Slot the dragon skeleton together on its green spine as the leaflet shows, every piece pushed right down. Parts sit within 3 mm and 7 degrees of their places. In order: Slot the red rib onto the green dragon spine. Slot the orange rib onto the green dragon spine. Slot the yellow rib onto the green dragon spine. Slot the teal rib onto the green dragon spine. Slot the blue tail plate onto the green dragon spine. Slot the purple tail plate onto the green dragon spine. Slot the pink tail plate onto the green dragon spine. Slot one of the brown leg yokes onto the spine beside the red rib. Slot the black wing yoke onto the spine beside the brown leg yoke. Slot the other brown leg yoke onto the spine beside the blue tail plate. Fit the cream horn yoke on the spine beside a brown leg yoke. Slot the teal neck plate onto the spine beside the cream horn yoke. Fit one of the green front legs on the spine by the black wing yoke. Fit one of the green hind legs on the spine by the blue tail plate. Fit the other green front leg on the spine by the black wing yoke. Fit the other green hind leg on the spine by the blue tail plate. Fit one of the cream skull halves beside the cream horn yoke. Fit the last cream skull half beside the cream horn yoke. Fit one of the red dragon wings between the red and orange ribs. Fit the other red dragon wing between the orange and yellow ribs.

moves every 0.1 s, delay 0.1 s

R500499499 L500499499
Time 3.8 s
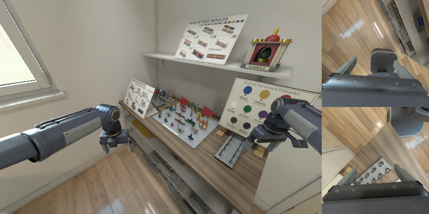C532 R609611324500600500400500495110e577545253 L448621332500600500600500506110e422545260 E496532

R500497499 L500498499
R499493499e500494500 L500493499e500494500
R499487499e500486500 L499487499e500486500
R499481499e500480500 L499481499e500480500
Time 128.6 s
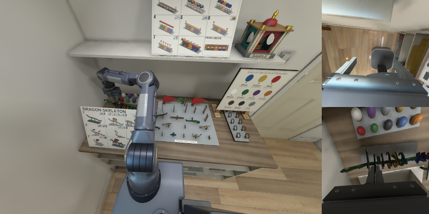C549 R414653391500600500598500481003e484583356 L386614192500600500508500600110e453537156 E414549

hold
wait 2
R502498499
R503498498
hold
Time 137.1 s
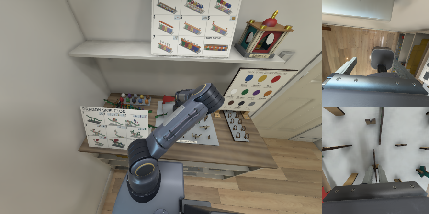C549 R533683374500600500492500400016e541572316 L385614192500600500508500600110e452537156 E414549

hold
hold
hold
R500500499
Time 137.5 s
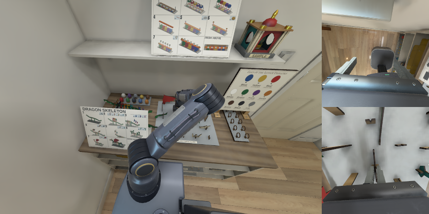C549 R533683374499600500492500400004e541572316 L385614192500600500508500600110e452537156 E414549

hold
hold
hold
R500488499
R499476499
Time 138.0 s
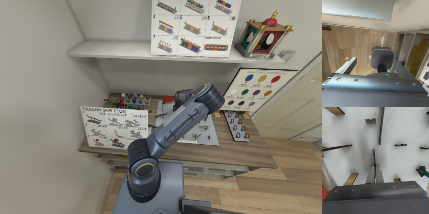C549 R533683374499600500492500400003e541572316 L385614192500600500508500600110e452537156 E414549

R496467500500494499500
R492465500500488500500
R484467501500485500500
R477472502500484500500
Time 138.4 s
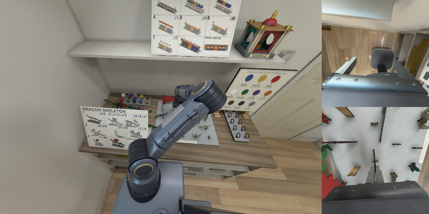C549 R531670375500600500500500400003e538565312 L385614192500600500508500600110e452537156 E414549

R470477503500483500500
R466480504500482501500
R463482504501482501500
R460485504501483501500
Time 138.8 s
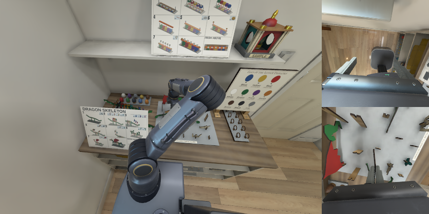C549 R519659376500600500526500403003e534560311 L385614192500600500508500600110e452537156 E414549

R457486504500483500500
R455487505500483500500
R454488505501483501500
R453489504501483501500
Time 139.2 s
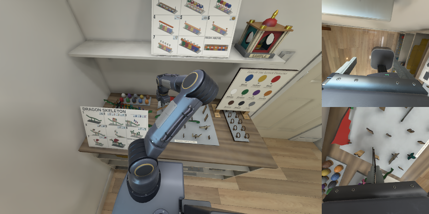C549 R500653378499600501550501414003e529558315 L385614192500600500508500600110e452537156 E414549

R453491504501483500500
R455492505500483500500e483501519
R456493505500483500500
R458495504500483500500
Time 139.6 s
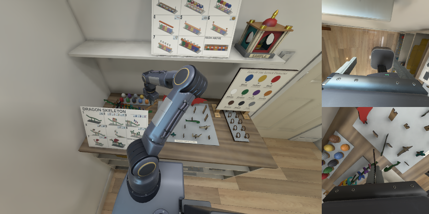C549 R480649381499600501571502430003e522558323 L385614192500600500508500600110e452537156 E414549

R459497504501482501500
R463499503500483500500
R464502503500483500500
R467504503500483500500
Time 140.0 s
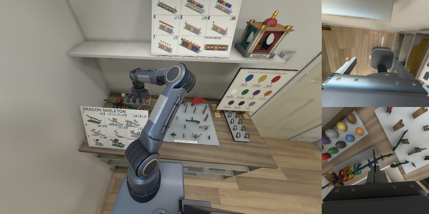C549 R464648383498600501585502448003e516562332 L385614192500600500508500600110e453537156 E414549

R473507502500484499500
R479508501500486499500
R483509501500488500500
R490509500499491500500
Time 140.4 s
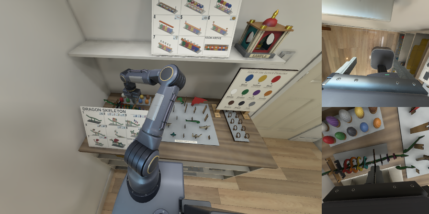C549 R449651384500600500596500473003e510568341 L385614192500600500508500600110e453537156 E414549

R496508499
R499507499500499500500
hold
R501500499
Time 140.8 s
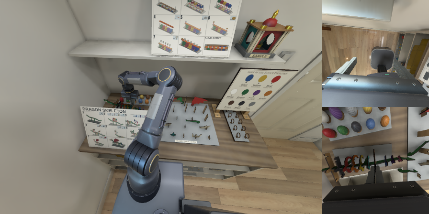C549 R446655385500600499598500481003e509572344 L385614192500600500508500600110e453537156 E414549

hold
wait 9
R502500498
R502502498500499500500
R501504499
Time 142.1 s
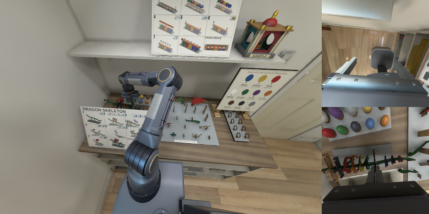C549 R447656384500600499598500481003e509572344 L385614192500600500508500600110e453537156 E414549

R501506499
R501507499
R501508499
R500508499
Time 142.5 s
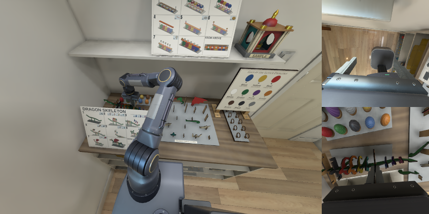C549 R447659384500600499598500481003e509573345 L385614192500600500508500600110e453537156 E414549

R500507499
R501506499
R501504499
R501502499
